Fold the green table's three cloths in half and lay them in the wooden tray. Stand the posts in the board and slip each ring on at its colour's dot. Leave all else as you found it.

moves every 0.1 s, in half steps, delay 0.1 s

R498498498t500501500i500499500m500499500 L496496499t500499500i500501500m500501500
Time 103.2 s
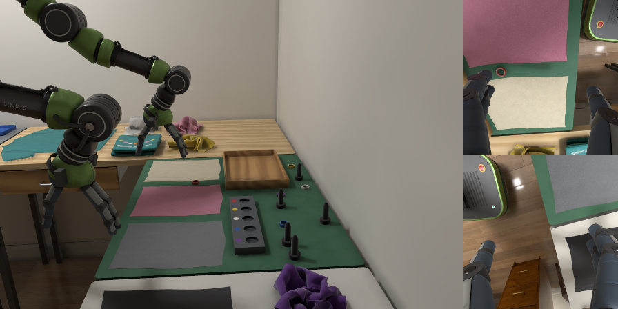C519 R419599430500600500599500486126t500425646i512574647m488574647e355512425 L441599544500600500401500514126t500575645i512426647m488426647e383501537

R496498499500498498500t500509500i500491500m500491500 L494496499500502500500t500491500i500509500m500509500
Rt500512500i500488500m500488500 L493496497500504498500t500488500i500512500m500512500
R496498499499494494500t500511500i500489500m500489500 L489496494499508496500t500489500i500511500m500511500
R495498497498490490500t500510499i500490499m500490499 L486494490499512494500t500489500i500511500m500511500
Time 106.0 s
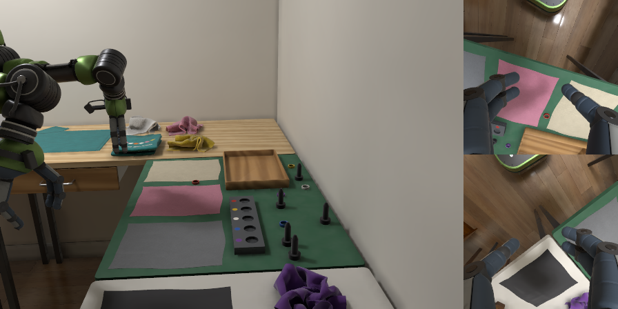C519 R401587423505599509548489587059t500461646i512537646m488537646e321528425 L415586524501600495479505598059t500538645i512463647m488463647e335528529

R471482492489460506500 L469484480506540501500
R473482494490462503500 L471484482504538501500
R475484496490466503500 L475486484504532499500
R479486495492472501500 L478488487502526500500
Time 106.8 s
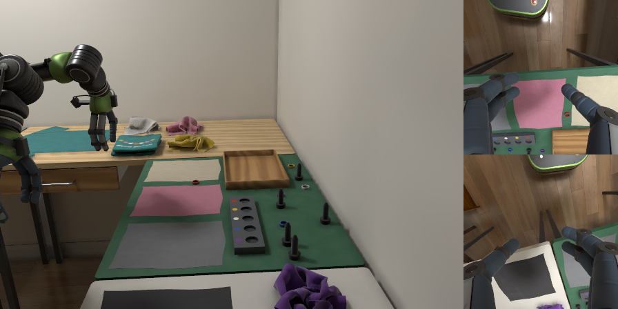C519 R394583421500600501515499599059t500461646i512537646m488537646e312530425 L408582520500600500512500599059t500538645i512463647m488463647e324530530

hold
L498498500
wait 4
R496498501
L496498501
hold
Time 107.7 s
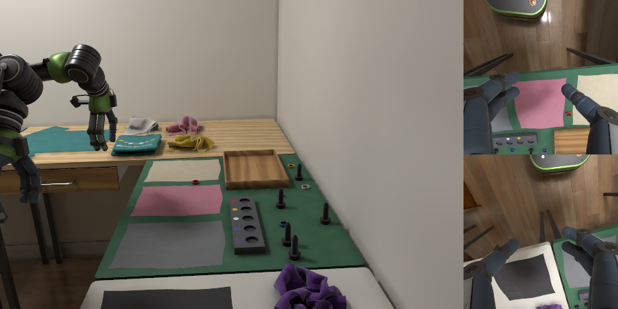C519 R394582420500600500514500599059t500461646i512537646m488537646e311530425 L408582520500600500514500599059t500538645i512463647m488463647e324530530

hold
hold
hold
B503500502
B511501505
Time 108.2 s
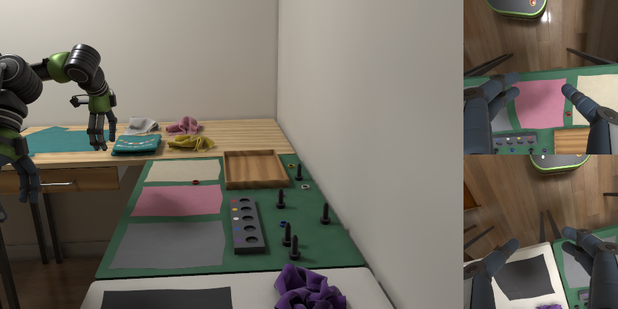C519 R394582421500600500514500599059t500461646i512537646m488537646e312530425 L408582520500600500514500599059t500538645i512463647m488463647e324530530

B521502510
B532503516
B541504521
B547505524
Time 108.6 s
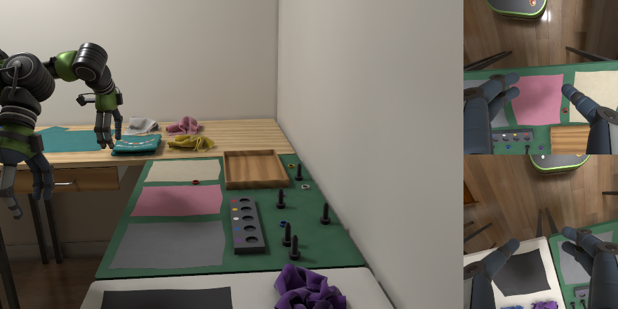C519 R403582423500600500511500599059t500461646i512537646m488537646e321530426 L413581523500600500511500599059t500538645i512463647m488463647e330530530

B551506525
B553506526
B552506526
B549505525
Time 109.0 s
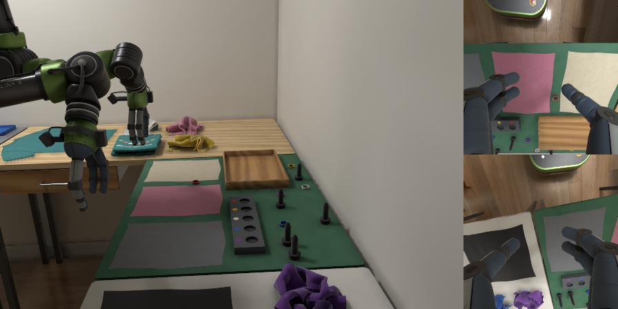C519 R430583432500600500504500600059t500461646i512537646m488537646e347530428 L433582532499600500504500600059t500538645i512463647m488463647e348530533

B544505523
B537504519
B529503514
B518502509
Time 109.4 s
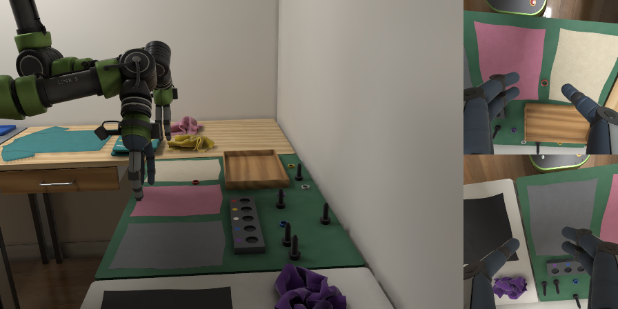C519 R452583441500600500497500600059t500461646i512537646m488537646e369530432 L449582541499600500497500600059t500538645i512463647m488463647e363530537

B508501504
L493496497500500498500
L493496497
hold
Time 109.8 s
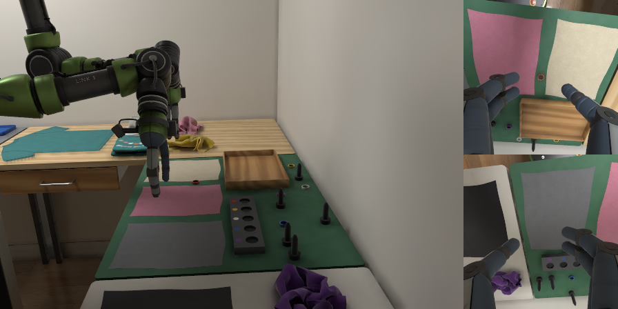C519 R457582444500600500495500600059t500461646i512537646m488537646e374530433 L452582544500600500495500600059t500538645i512463647m488463647e367530538

hold
hold
hold
hold
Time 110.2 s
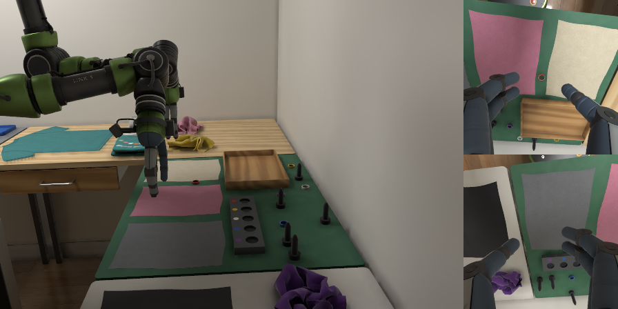C519 R458582444500600500495500600059t500461646i512537646m488537646e375530433 L452582544500600500495500600059t500538645i512463647m488463647e368530538

hold
hold
hold
hold
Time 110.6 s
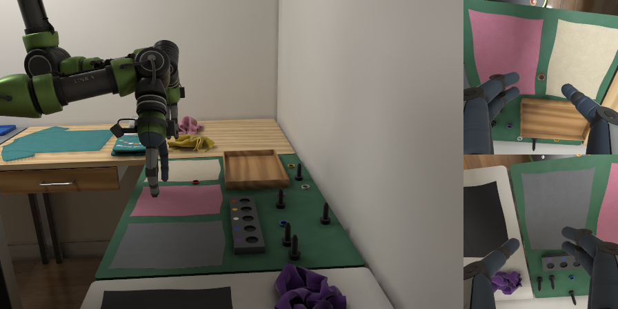C519 R457582444500600500495500600059t500461646i512537646m488537646e375530433 L452582544500600500495500600059t500538645i512463647m488463647e367530538

hold
R500498500500498500500 L499498496500502500500
R498496498500494500500 L498496490500506500500
R498492498500488500500 L497492480500512500500
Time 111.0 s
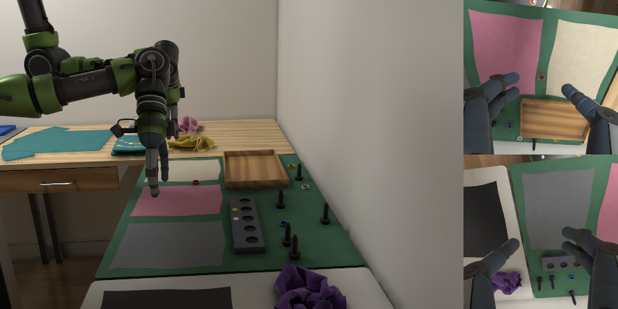C519 R457582444500600500495500600059t500461646i512537646m488537646e375530433 L452582544500600500495500600059t500538645i512463647m488463647e368530538

R498490498500484500500 L498490472500518500500
R500486498500476500500 L500486460500524500500
R499482496500470500500 L502482449500530500500
R501480496500464500500 L505480441500536500500
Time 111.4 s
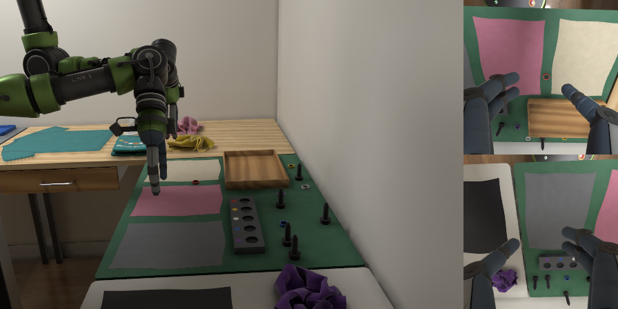C519 R457581444500600500487500599059t500461646i512537646m488537646e374530433 L452581540500600500504500600059t500538645i512463647m488463647e367530538

R501478496500460498500 L504478435500540500500
R501478496500458498500 L506476430500542498500
R499476494500458498500 L503476429500542498500
R499474496500458500500 L503476429498542500500
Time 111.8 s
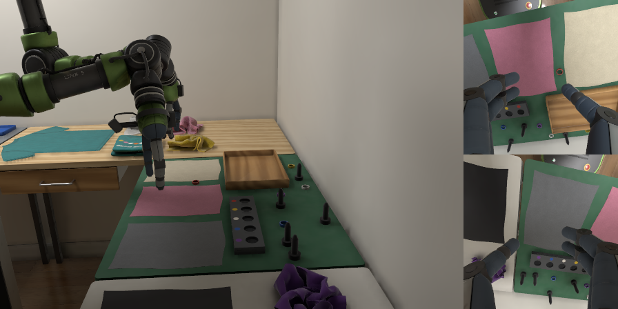C519 R458578443500600500466500594059t500461646i512537646m488537646e371530432 L453577529500600501525499597059t500538645i512463647m488463647e367530537

R499476496500458500500 L503476429498542500500
R501476496500458500500 L505476428498544500500
R501476496500458500500 L505476428500544500500
R501476496500456500500 L505476428500544500500
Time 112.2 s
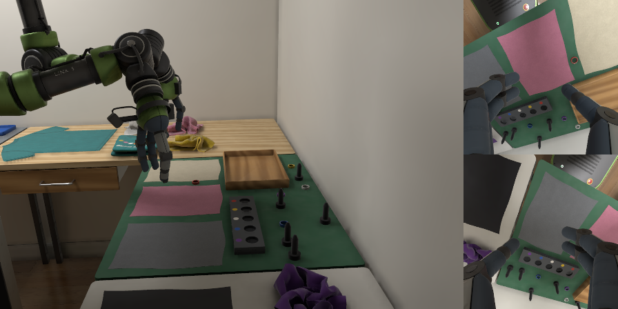C519 R458574442499600500445500583059t500461646i512537646m488537646e367531431 L454574518500600500548500588059t500538645i512463647m488463647e367530535

R501476496500456498500 L503476429500542500500
R501476496500458498500 L503476429498542500500
R501476496500458498500 L503476429498544498500
R499476496502458500500 L503476429498544498500
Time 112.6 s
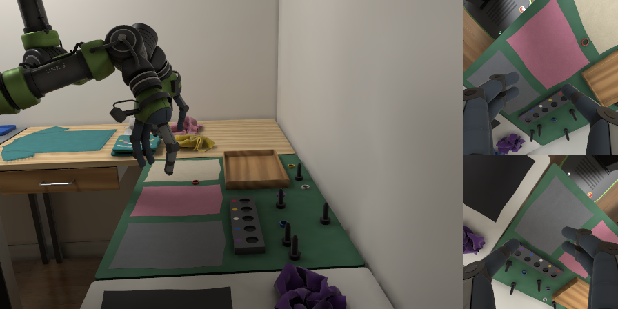C519 R459570442500600500426500567059t500461646i512537646m488537646e364531430 L455570506500600501568500574059t500538645i512463647m488463647e369530533

R499476496502456500500 L503476429500544498500
R499476496500458500500 L503476429500542500500
R501476496500458500500 L506476430500542500500
R501476496500458500500 L506476430498542500500
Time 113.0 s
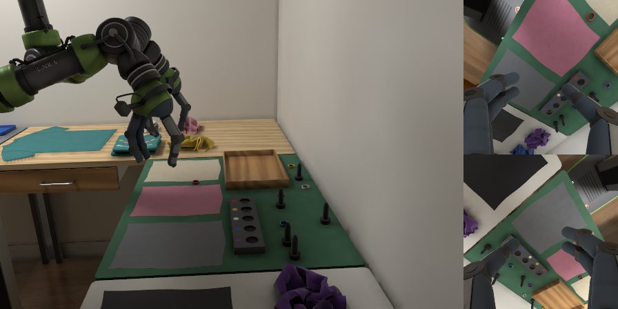C519 R459566441500600500411500545059t500461646i512537646m488537646e362531429 L456566493500600501585500552059t500538645i512463647m488463647e372529530

R501476496500458500500 L506476430498544500500
R501476496500460498500 L504476435498542500500
R499478496500462498500 L503478439500538500500
R500482498500468500500 L502482447500532500500
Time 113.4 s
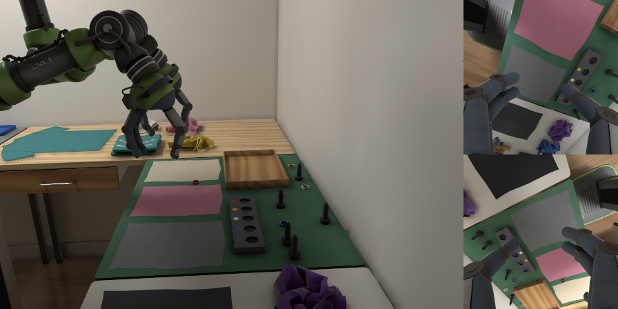C519 R460563440500600500403500525059t500461646i512537646m488537646e361531429 L457563483500600500594500533059t500538645i512463647m488463647e374529527

R500486498500474500500 L500486458500526500500
R500488500500480500500 L499488470498518500500
R498492500502486500500 L501490480498512498500
hold
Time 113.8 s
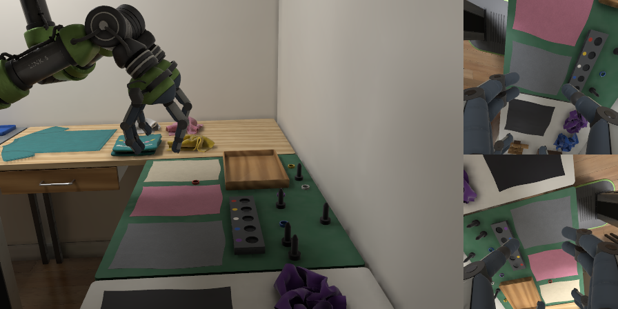C519 R460560440500600500400500509059t500461646i512537646m488537646e361531429 L458560475500600501598500517059t500538645i512463647m488463647e376528524

L497498496500504500500
L496498499500502500500
L496500501
hold
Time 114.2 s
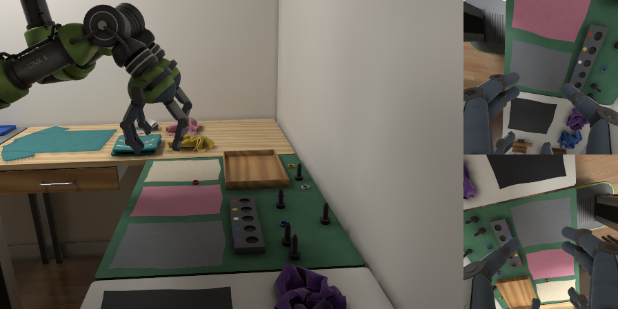C519 R460560439500600500400500506059t500461646i512537646m488537646e361531429 L458560473500600500599500514059t500538645i512463647m488463647e377528524

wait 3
R498498502 L498498502
hold
hold
R498500502 L498502502
R498508502e502510500 L498508502e500510500
R498520502e502522500 L496520503e500522500
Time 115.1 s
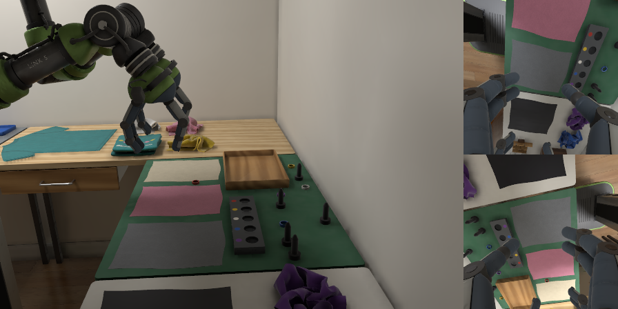C519 R460560440500600500400500506059t500461646i512537646m488537646e361531429 L458560473500600500599500514059t500538645i512463647m488463647e377528524

R496534501e502536500 L496534503e500536500
R496544501e500546500 L498546500e500546500
R498556500e498552500 L498558500e500552500
R498564500e498554500 L498564500e498554500
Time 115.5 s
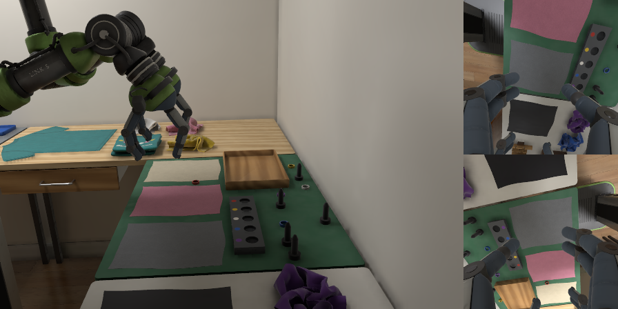C519 R460565440500600500400500506059t500461646i512537646m488537646e361535429 L458565474500600500599500514059t500538645i512463647m488463647e376532524

R498562500e498554500 L498562500e500554500
R498558500e500554500 L498558500e500554500
R498554502e500554500 L498554500e500554500
R498552502e502554500 L498552502e500554500
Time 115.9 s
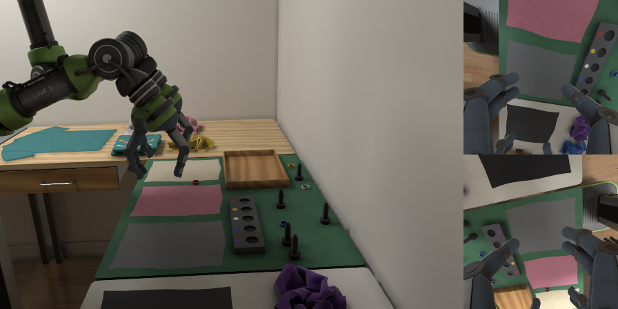C519 R460575440500600500400500506059t500461646i512537646m488537646e361544429 L458575474500600500599500514059t500538645i512463647m488463647e376541524

R498552502e502554500 L498552502e500554500
R498550500e502554500 L498550502e502554500
R498552500e502554500 L498552500e500554500
R498550500e502554500 L498552500e502554500
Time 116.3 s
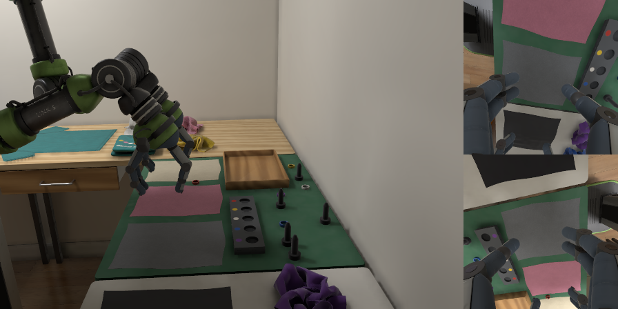C519 R460584440500600500400500506059t500461646i512537646m488537646e361553429 L458584474500600500599500514059t500538645i512463647m488463647e376550524

R498552500e502554500 L498552500e500554500
R498550502e502554500 L498550500e502554500
R498552502e502554500 L498552500e502554500
R498552502e502554500 L498552500e502554500
